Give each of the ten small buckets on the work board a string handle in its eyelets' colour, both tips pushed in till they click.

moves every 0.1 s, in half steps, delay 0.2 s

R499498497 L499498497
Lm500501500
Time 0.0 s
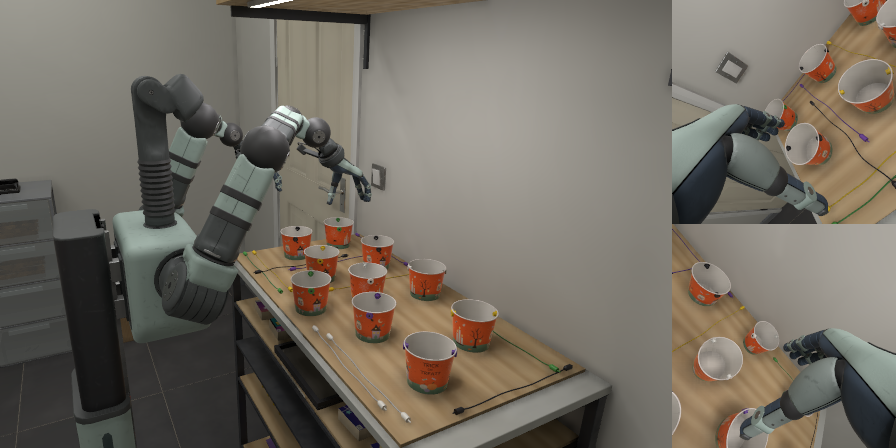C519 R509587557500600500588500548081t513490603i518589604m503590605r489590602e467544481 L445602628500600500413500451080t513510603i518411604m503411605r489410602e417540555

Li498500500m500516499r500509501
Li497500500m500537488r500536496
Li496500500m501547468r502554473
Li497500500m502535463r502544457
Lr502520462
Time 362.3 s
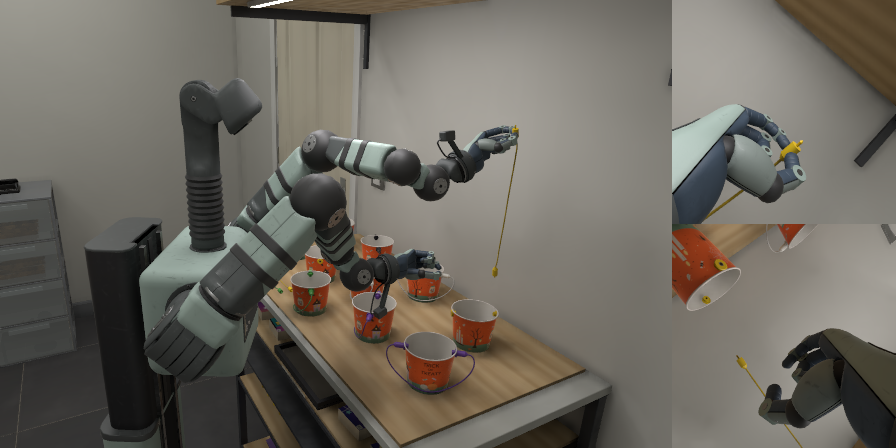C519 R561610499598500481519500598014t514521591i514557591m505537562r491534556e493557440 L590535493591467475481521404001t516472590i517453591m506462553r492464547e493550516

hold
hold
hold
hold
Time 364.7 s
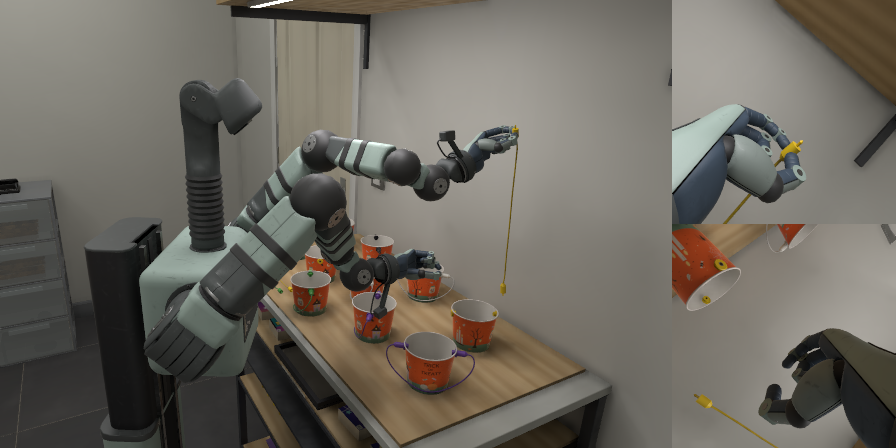C519 R561610499598500481519500598014t514521591i514557591m505537562r491534556e493557440 L590535493591467475481521404001t516472590i517453591m506462553r492464547e493550516

hold
hold
hold
R501498498
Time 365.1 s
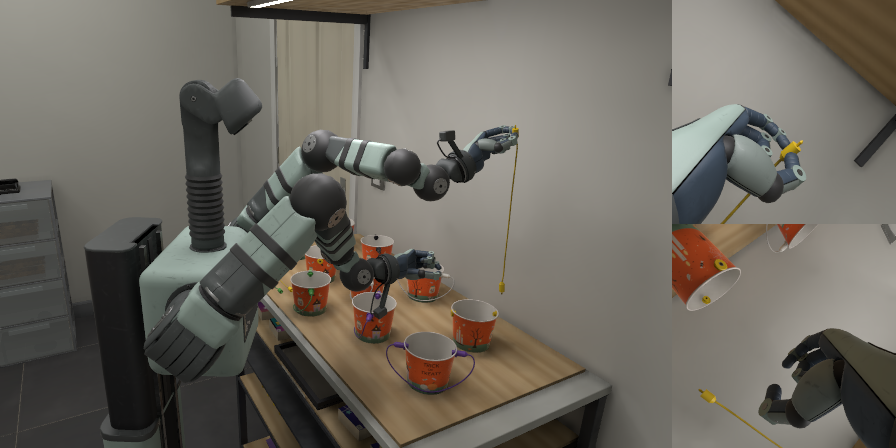C519 R561610499598500481519500598014t514521591i514557591m505537562r491534556e493557440 L590535493591467475481521404001t516472590i517453591m506462553r492464547e493550516

R521500493e514506480
R547504486e518508473
R567506478e513506484
R577506476e513510487
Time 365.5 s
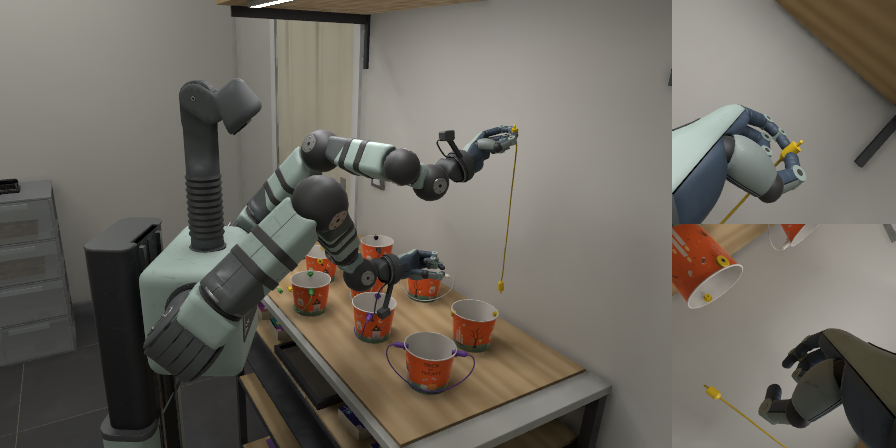C519 R564611498598500480520500598014t514521591i514557591m505537562r491534556e494557439 L590535494591467475481521404001t516472590i517453591m506462553r492464547e493550516

R569504479e522516484
R555504483e519516489
R530500490500498500500e510510498
hold
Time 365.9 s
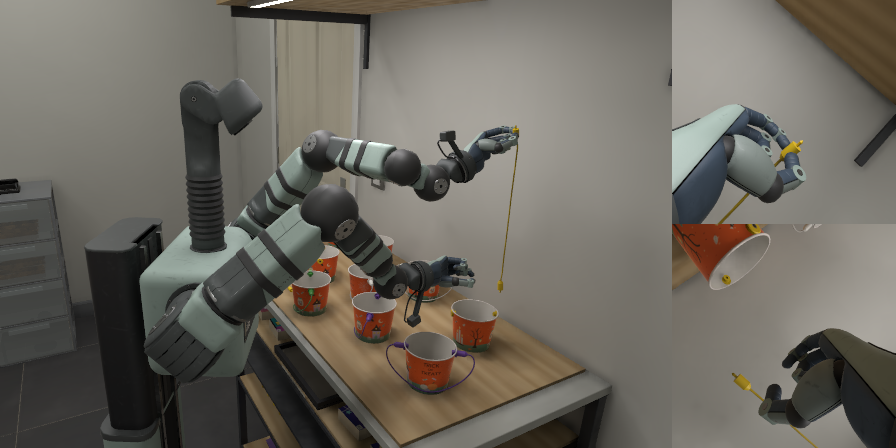C519 R580612494598500480520500598014t514521591i514557591m505537562r491534556e498560435 L591535493591467475481521404001t516472590i517453591m506462553r492464547e493550516

hold
hold
hold
R498498499
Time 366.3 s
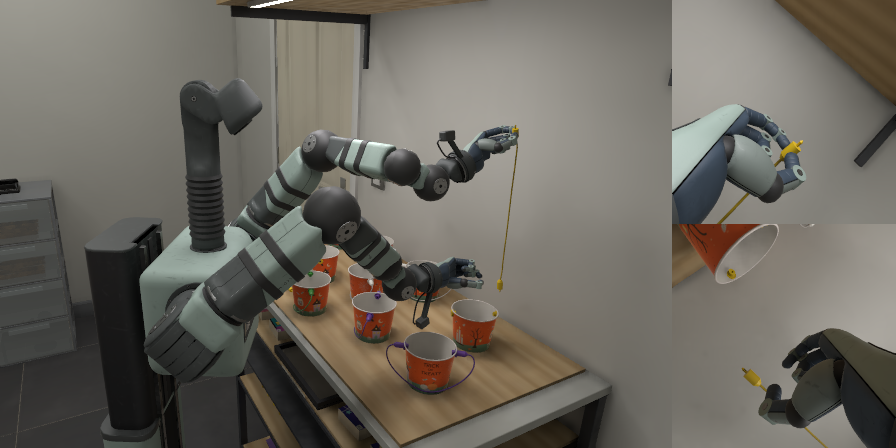C519 R582612493598500481519500598014t514521591i514557591m505537562r491534556e499560435 L590535493591467475481521404001t516472590i517453591m506462553r492464547e493550516

R507500499500500496500
R522506500501500489500
R534508499502500487500e525536508
R538504497501500489500e526534497
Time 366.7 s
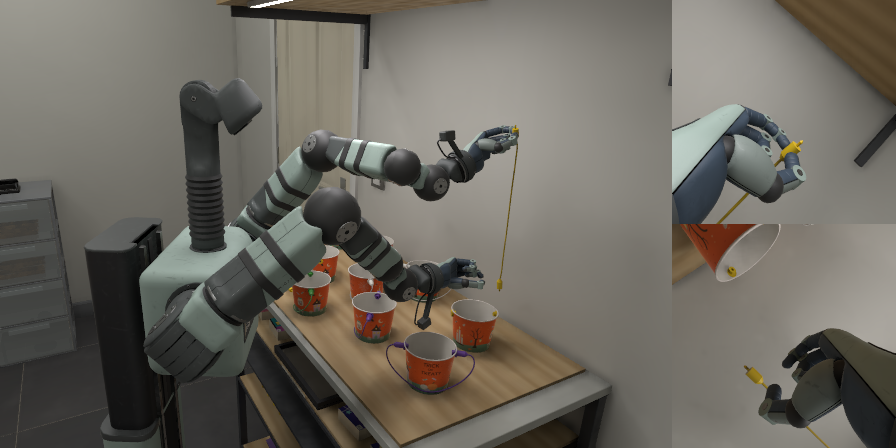C519 R583612493598498481519500598014t514521591i514557591m505537562r491534556e499561435 L590535493591467475481521404001t516472590i517453591m506462553r492464547e493550516

R531500491 Lt502491497
R513498496 L496498498
hold
hold
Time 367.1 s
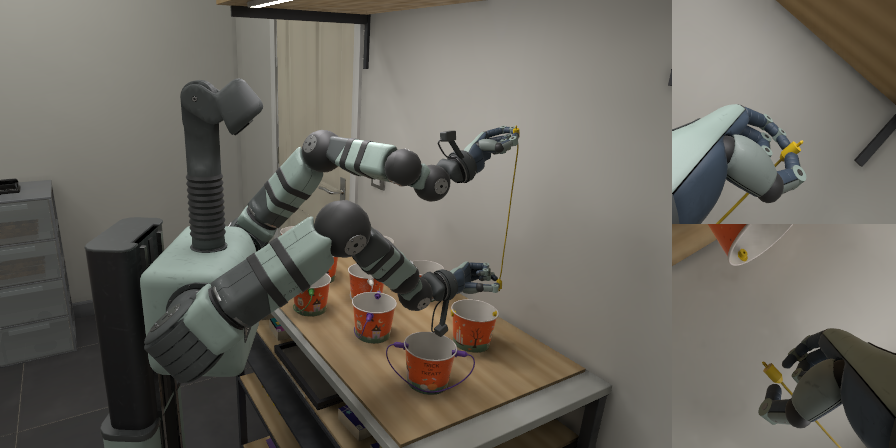C519 R591613492598492481519498598014t514521591i514557591m505537562r491534556e503566436 L591536493591467475481521404001t516472590i517454591m506462553r492464547e493550516

hold
hold
hold
R502502501
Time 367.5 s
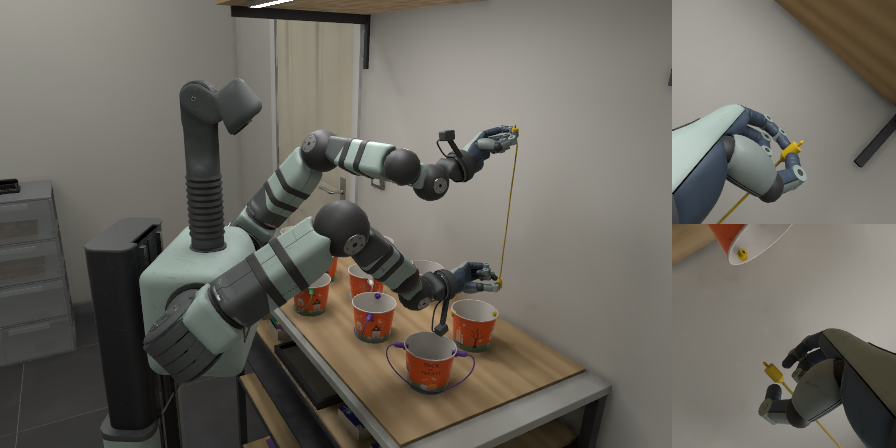C519 R591613492598492481519498598014t514521591i514557591m505537562r491534556e503566436 L590535494591467475481521404002t516472590i517454591m506462553r492464547e493550516

R504504502t500501500i500498500
R501502503t500504500i500495500
hold
R498498499t501504500i501495500
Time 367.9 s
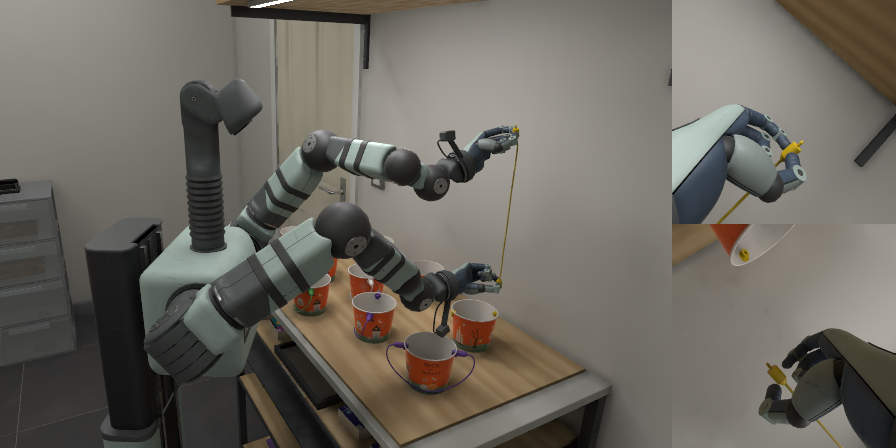C519 R592614493598492481519498598013t514521591i514556591m505537562r491534556e503567437 L591535493591467475481521404002t516472590i517454591m506462553r492464547e493550516

Ri501495500
Rt500502500i500495500
Rt500502500i500495500
Rt500503500i501495500
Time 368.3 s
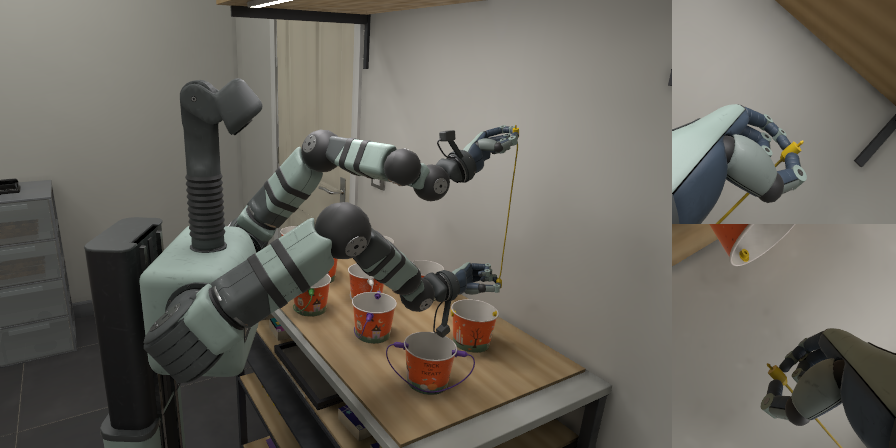C519 R592614493598492481519498598005t515526591i515550592m505537562r491534556e503567437 L591535493591467475481521404002t516472590i517454591m506462553r492464547e493550516

Ri501495500
Rt500501498i500498498
Rt501506496i501494495m500500498r500500498
Rt501510494i502491493m500500497
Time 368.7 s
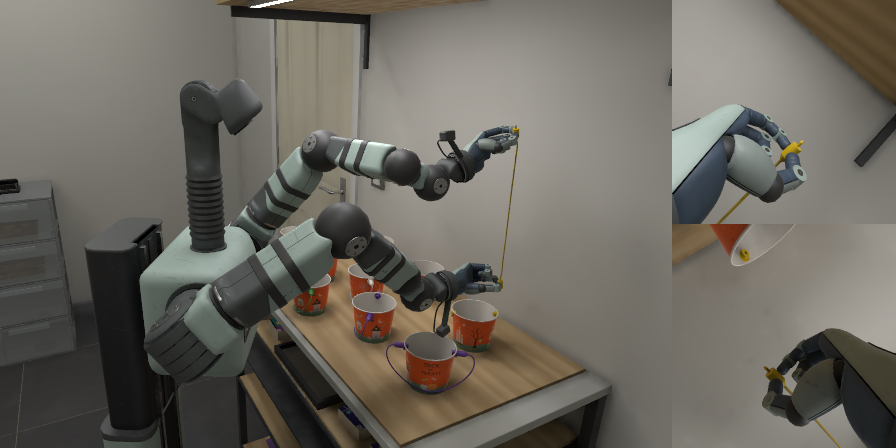C519 R592614493598492481519498598002t515527592i516547593m505537562r491534556e503567437 L591535493591467475481521404002t516472590i517454591m506462553r492464547e493550516

Rt501511494i502490494r500500497
Rt501512494i502489494m500500497
Rr500500498
Rm500500497r500500498
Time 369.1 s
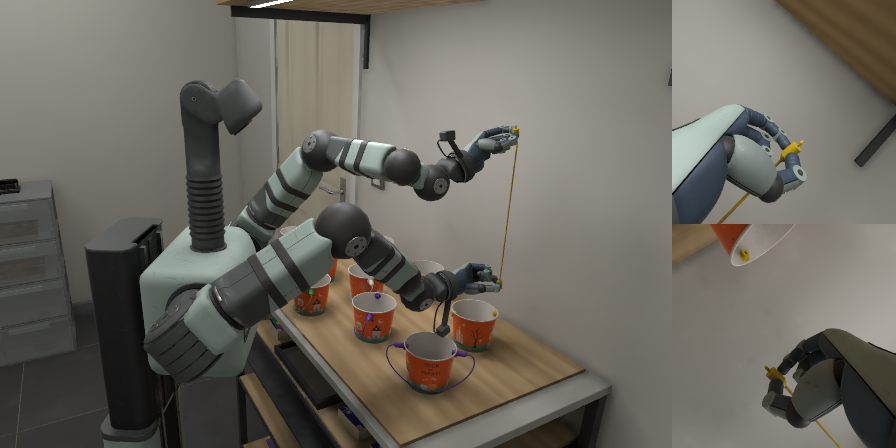C519 R592614493598492481519498598003t515527590i516547592m505537559r491534553e503567437 L591535493591467475481521404002t516472590i517454591m506462553r492464547e493550516

Rr500500498
Rt501510496i501490494
Rt500504498i500496498m500500501r500500501
Rt500499500i501500500
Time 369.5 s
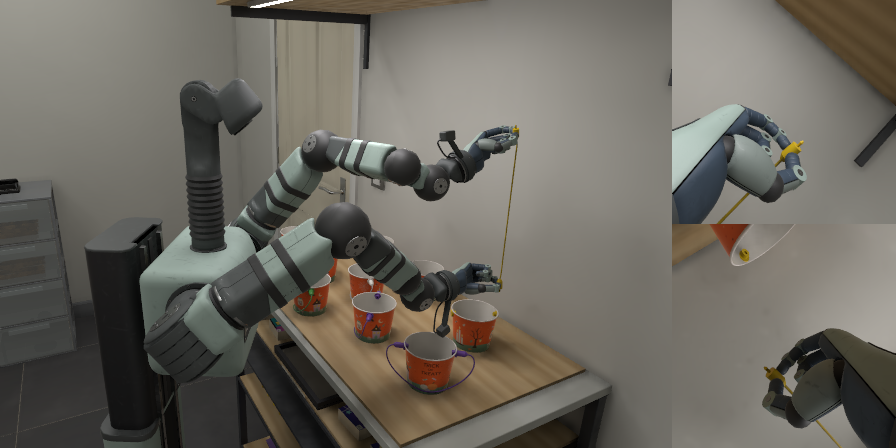C519 R592614493598492481519498598002t515527590i517546592m505537556r491534551e503567437 L591535493591467475481521404002t516472590i517454591m506462553r492464547e493550516

Ri501501500
Rt500499500
Rt500498500i499504500m500500501r500500501
Rt500495500i499508500m500500503r500500502
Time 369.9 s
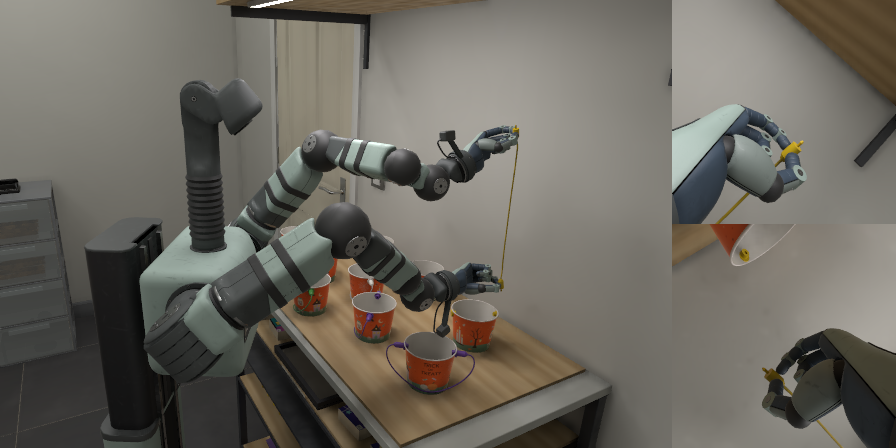C519 R592614493598492481519498598003t515526590i517547592m505537557r491534552e503567437 L591535493591467475481521404002t516472590i517454591m506462553r492464547e493550516

Rt499492501i498510499m500500504r500500503
Rt499495500
Rt500499500m500500502
hold
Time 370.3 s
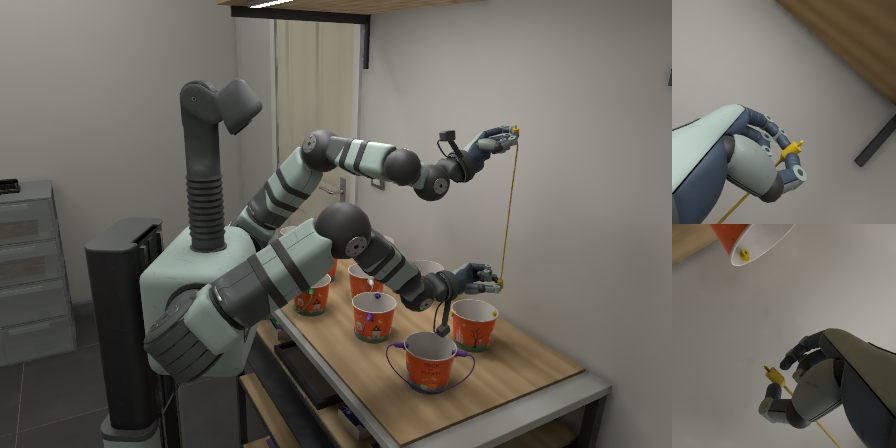C519 R592614493598492481519498598014t514520591i515555592m505537560r491534554e503567437 L591535493591467475481521404002t516472590i517454591m506462553r492464547e493550516

Rm500500501
hold
Rr500500501
hold
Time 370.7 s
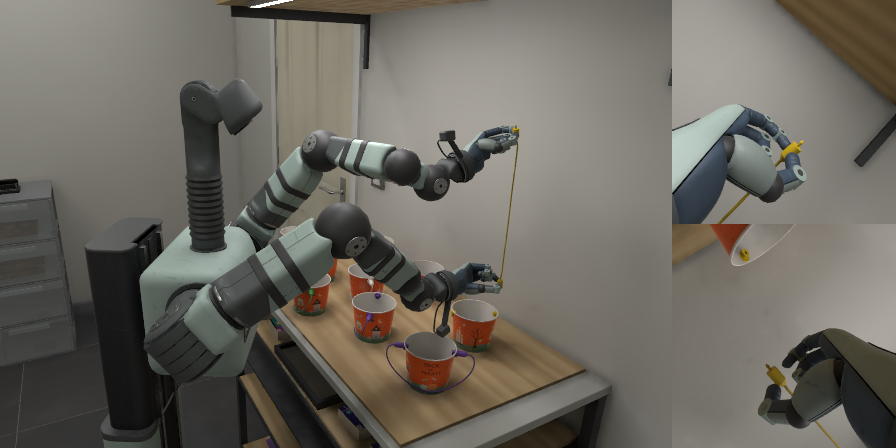C519 R592614493598492481519498598014t514521591i515558591m505537562r491534555e503567437 L591535493591467475481521404002t516472590i517454591m506462553r492464547e493550516

hold
hold
R502496501
R506496501e510512494
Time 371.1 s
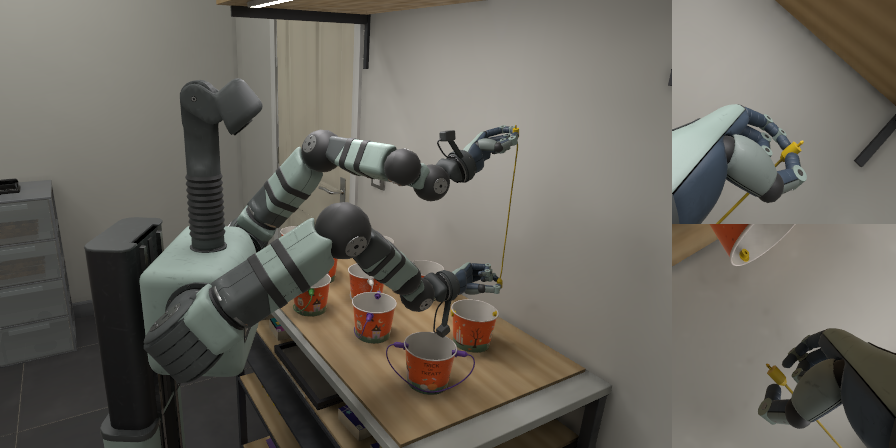C519 R592614493598492481519498598014t514521591i515558591m505537562r491534556e503567437 L591535493591467475481521404002t516472590i517454591m506462553r492464547e493550516

hold
hold
hold
hold
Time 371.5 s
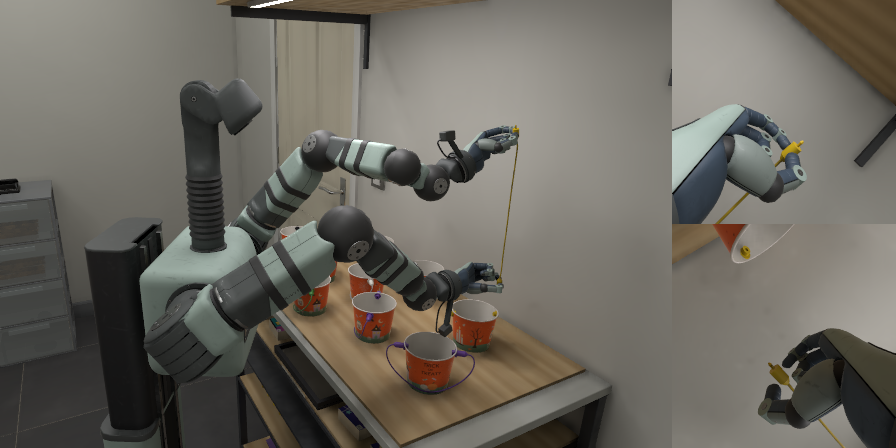C519 R593614493598493481519498598014t514521591i515558591m505537562r491534556e504568436 L591535493591467475481521404002t516472590i517454591m506462553r492464547e493550516

hold
hold
hold
hold
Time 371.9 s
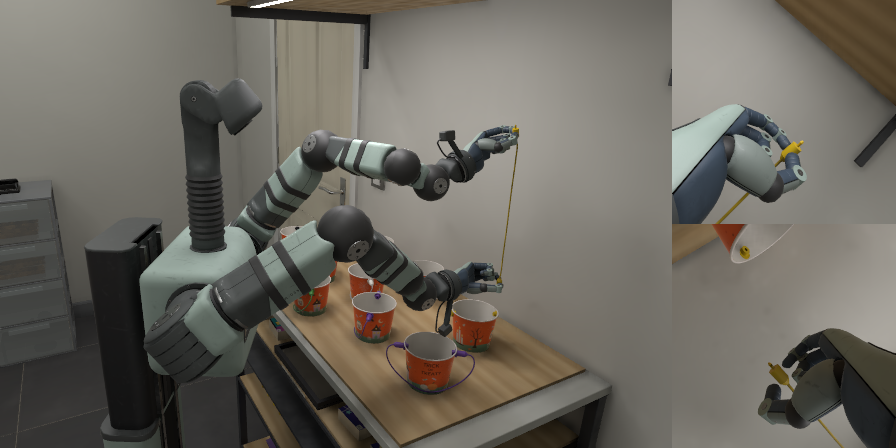C519 R593614493598492481519498598014t514521591i515558591m505537562r491534556e504568436 L590535493591467475481521404002t516472590i517454591m506462553r492464547e493550516

R497498501
Rt500502500i500499500
Rt500505500i500495500
R496498500
Ri500495501
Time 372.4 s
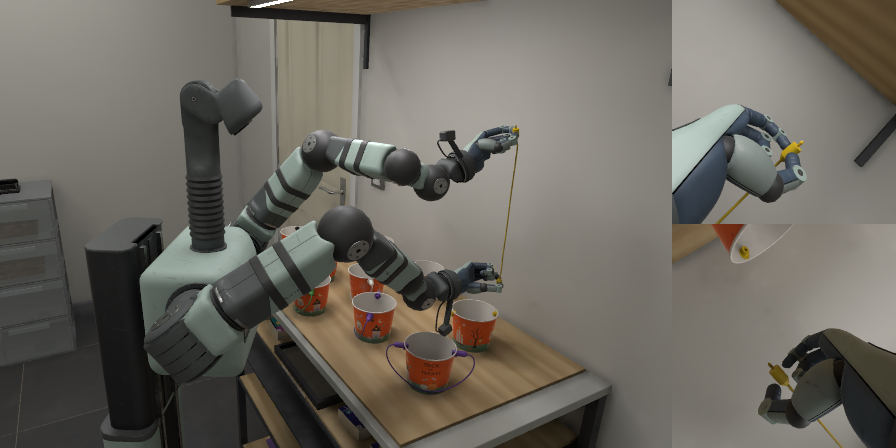C519 R593614493598492481519498598013t514521591i515557591m505537562r491534556e504568436 L591535493591467475481521404002t516472590i517454591m506462553r492464547e493550516

Rt500502500i500495500
Ri501495500
Rt500502500i501495500
Rt500503500i501495500
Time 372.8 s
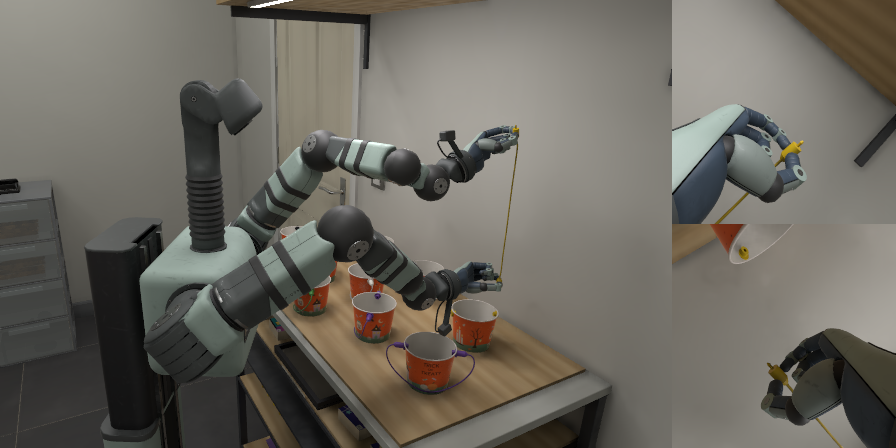C519 R593614493598492481519498598006t515526591i515552592m505537562r491534556e504568436 L591535493591467475481521404002t516472590i517454591m506462553r492464547e493550516

Rt500499499i500499499
Rt500503497i500496497m500500499r500500499
Rt501508495i501493495m500500497r500500497
Rt501511495i502491495
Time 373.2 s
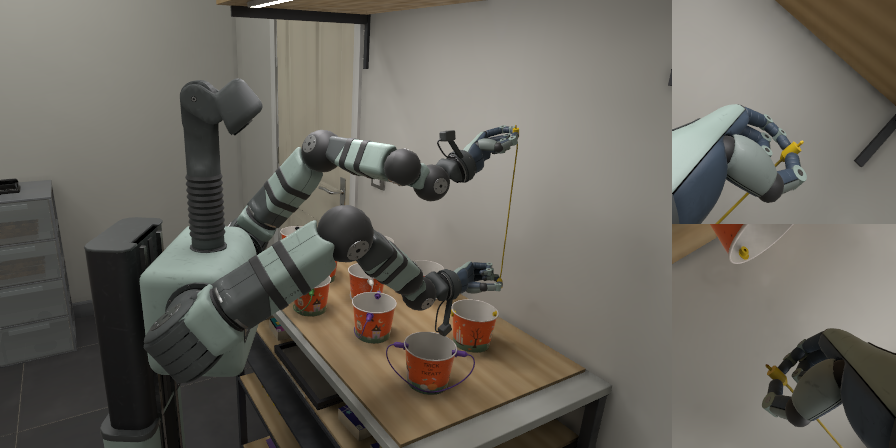C519 R593614493598492481519498598004t514526591i516548592m505537562r491534556e504568436 L591535493591467475481521404002t516472590i517454591m506462553r492464547e493550516

Rm500500497
Rt502510496i502490495m500500497r500500498
Rt502510496r500500498
Rm500500497r500500498
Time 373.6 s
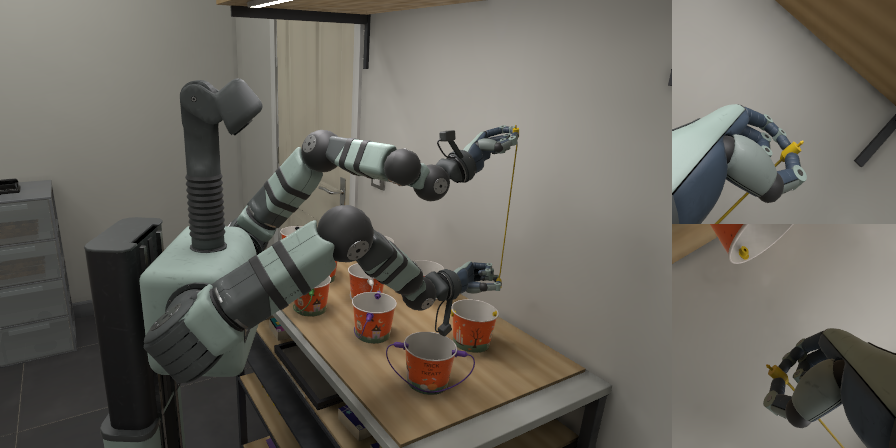C519 R593614493598492481519498598001t514528589i517547591m505537559r491534553e504568436 L591535493591467475481521404002t516472590i517454591m506462553r492464547e493550516

Rr500500498 Lt502490496
hold
Rm500500498r500501498
hold
hold
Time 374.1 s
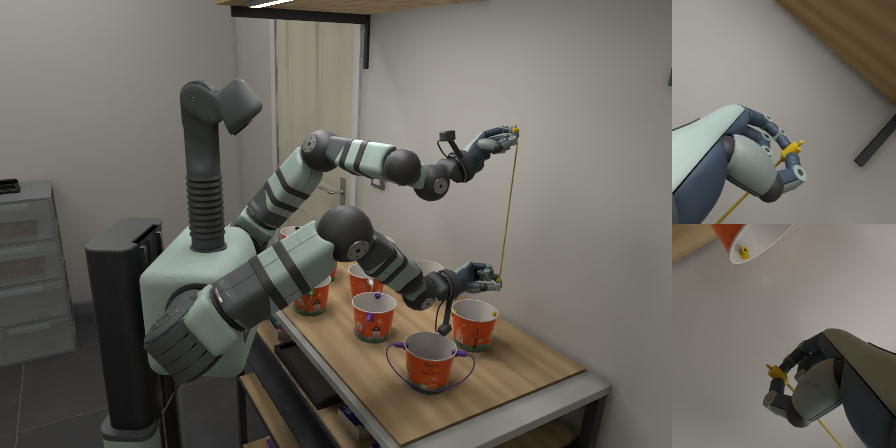C519 R593614493598492481519498598001t515528590i516547591m506537555r491534550e504568436 L591535493591467475481521404001t516472590i517454591m506462553r492464547e493550516

Rm500501499r500501498
B500500501
B501496508
B503491520
B505484535
B506478549
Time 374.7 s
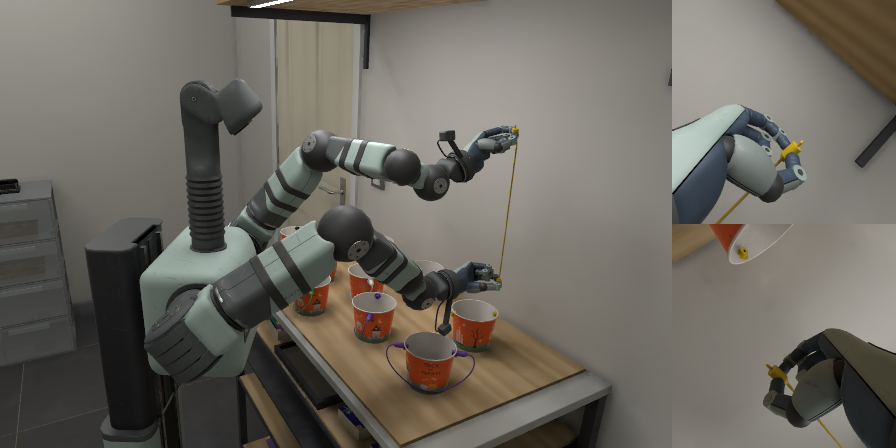C519 R593614494598492481519498598002t515528590i516547591m506538553r491536547e505568436 L590535494591467475481521404001t516472590i517454591m506462553r492464547e492550516

B508472560
B509469568
B511467573
B511466576
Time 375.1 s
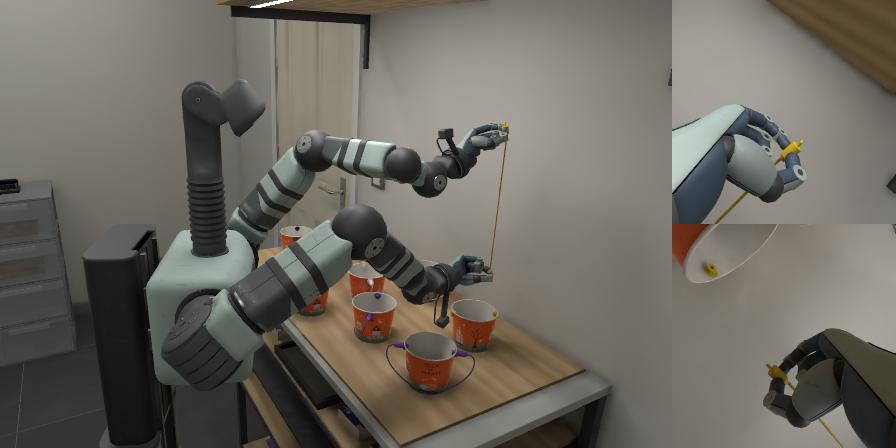C519 R591614507600492495505498600002t515528590i516547591m506538553r491536547e511568438 L588536507594467488495521402001t516472590i517454591m506462553r492464547e488550516

B511466575
B510468570
B509472562
B507476553
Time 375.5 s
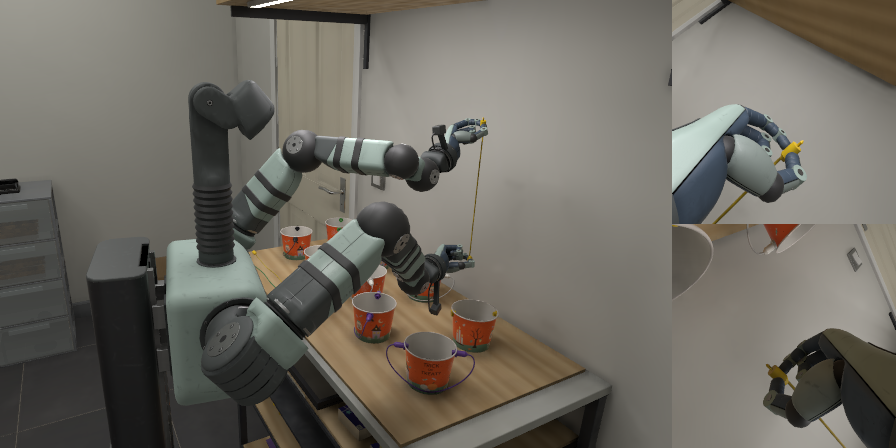C519 R584614528598493517483498599002t515528590i516547591m506538553r491536547e521568443 L582535527594467508516521404001t516472590i517454591m506462553r492464547e482550514

B505482540
B503488526
B502495512
hold
